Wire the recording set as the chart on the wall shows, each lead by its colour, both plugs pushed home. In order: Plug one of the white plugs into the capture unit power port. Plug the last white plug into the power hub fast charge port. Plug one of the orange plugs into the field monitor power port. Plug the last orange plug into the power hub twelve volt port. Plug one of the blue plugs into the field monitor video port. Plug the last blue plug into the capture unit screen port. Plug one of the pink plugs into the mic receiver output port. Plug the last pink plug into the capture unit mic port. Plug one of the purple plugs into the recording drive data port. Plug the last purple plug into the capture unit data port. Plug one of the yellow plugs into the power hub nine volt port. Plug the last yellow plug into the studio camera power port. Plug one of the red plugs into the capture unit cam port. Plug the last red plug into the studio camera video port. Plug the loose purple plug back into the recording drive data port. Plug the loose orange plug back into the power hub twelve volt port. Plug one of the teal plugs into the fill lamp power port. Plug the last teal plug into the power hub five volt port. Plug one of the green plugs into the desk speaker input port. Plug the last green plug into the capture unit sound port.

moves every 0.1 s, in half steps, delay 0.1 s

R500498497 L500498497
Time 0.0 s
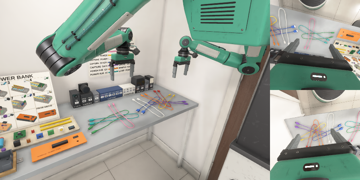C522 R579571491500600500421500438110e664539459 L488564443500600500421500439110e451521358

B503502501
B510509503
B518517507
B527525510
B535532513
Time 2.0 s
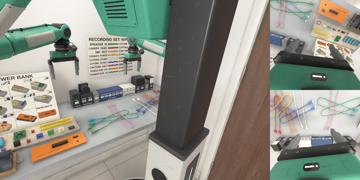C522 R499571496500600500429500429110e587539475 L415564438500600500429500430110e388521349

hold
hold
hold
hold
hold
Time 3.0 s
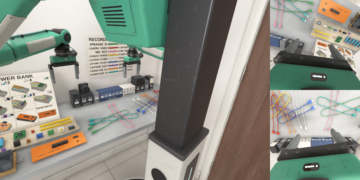C522 R498578496500600500429500429110e587544475 L415571438500600500429500430110e388526349

R502542499e497542500 L500542497e501540502
R502530499e495540504 L500530497e497536503
R502514499e495528507 Le497524505
R500500497
hold
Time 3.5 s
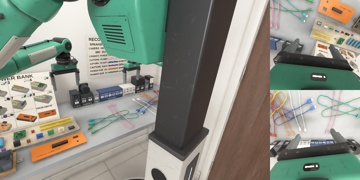C522 R499586497500600500429500429110e587554475 L415579438500600500429500430110e388536349

hold
hold
R505520512505502506460 L489506459500492500500
R509542529512502511460 L476510423500484500500
R512558542519504516460 L473510407500482500500
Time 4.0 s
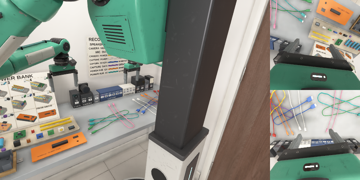C522 R499589499497600503429500430089e588554475 L413580432500600500432500427110e388536345

R514572551524506522460 L475510406500482500500
R517582559526506525463 L472510408500482500500
R516584562528506524500 L473510410500482500500
R517580559527506522500 L473510410500482500500
R516572552524506522500 L473512410500482500500
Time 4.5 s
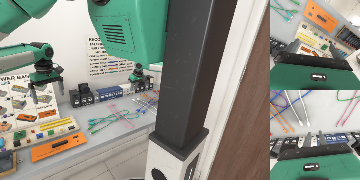C522 R502610514478594525425500434027e600552467 L406583407500600501445501416110e387531318

R512558542521506519500 L472512408500482500500e500444411
R510544531516504513500 L473510410500482500500
R506524516509502508500 L473510410500482500500
L474510417500484500500
L484504448498490501500
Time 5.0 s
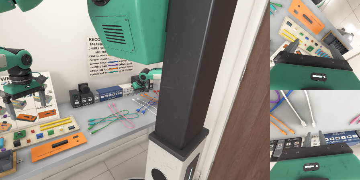C522 R504622523468587538423500436027e603554459 L398587382500600501461501408110e388515293

hold
hold
R501500502 L503500500500500500500
hold
hold
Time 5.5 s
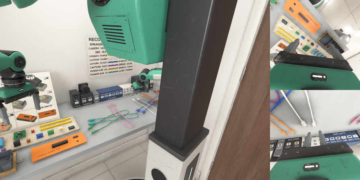C522 R504622523468587538423500436027e603554459 L396587378500600500464500407110e389510288

L502498499
hold
hold
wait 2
R500520500
R500542500
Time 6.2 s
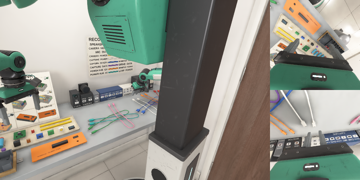C522 R504622523468587538423500436027e603554459 L396587378500600500463500407110e389510288

R500550500
R502546499
R502536499
R502524499
R502512499
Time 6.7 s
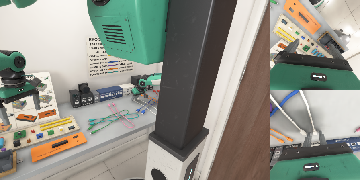C522 R504634523468587538423500436027e598557457 L396587378500600500463500407110e389510288

R502506499500498500500
L503498500
R502506499500500500473
hold
hold
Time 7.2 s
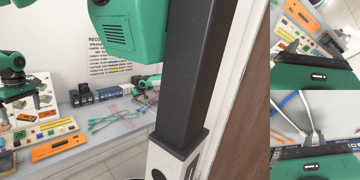C522 R504635523468586539423500436013e598557457 L397587378500600500463500407110e389510288

hold
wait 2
R504492499
R506472498
R503446497500502500500
R498430494500504500500
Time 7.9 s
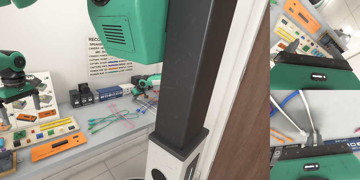C522 R504633523468586539423500436012e599557457 L397587378500600500463500407110e389510288

R473430496500504500500
R444442503500506500500
R424472510500506500500
R418502515500506500500
R433524520
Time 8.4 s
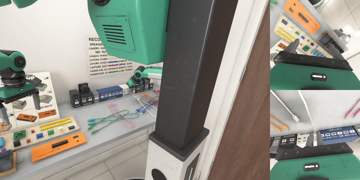C522 R494618523470586540420500439012e593559459 L397587378500600500463500407110e389510288

R457534524
R477532519
R487524516
R497514508
hold
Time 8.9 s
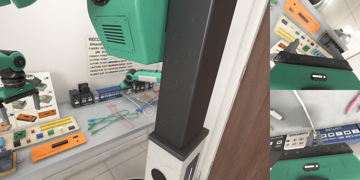C522 R482626529470587540419500441012e579563461 L397587378500600500463500407110e389510288

hold
R502498499
hold
hold
R497498505
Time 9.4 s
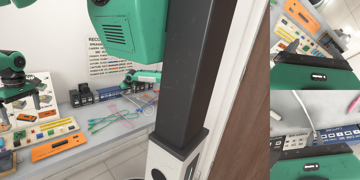C522 R482626529470586540419500441012e579563461 L397587378500600500463500407110e389510287

R493498514
R492498515
R493498514
R493498514
R492498515
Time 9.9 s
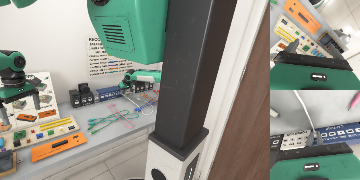C522 R480626532470587540419500441012e576563463 L397587378500600500463500407110e389510288

R490498516
R490498519501502502500
R490498516
hold
hold
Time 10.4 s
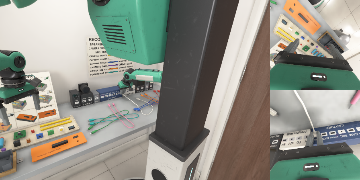C522 R479626533472588539419500441012e574563465 L397587377500600500463500407110e389510288

R495498510
R498498504504500505514
R498498501503500503507
R503496497
R512476490e518492503
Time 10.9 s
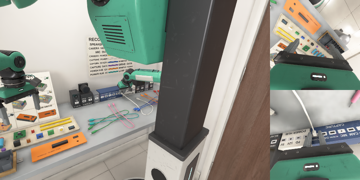C522 R478626533471587540419500441019e574564464 L396587378500600500464500407110e389510288

R522456486501498502500
R545450485501490502500
R572458486500482500508
R593476489500478500500
R603494494500474500500
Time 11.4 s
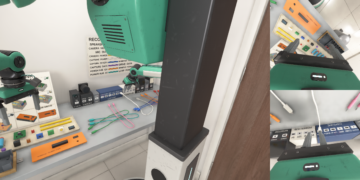C522 R491616530467586538425500434027e588558465 L397587378500600500463500407110e389509288

R600504497500472500500
R590510497500474500500
R566524497498480501500
R538532499498486501500
R517522499500492500500
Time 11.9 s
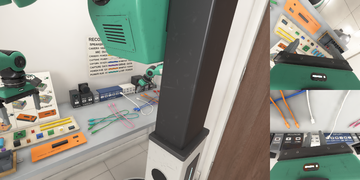C522 R513620529459586529441500419027e612541471 L397587378500600500464500407110e389509288

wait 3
L502498499
hold
R500498497
hold
hold
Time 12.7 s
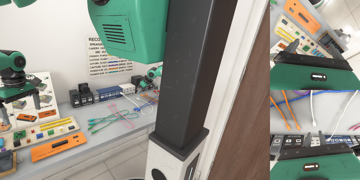C522 R514622529459586529443500418027e613540471 L397587378500600500463500407110e389510288

hold
R499520498500502500500
R497544500
R497552500500502500500
R498546501
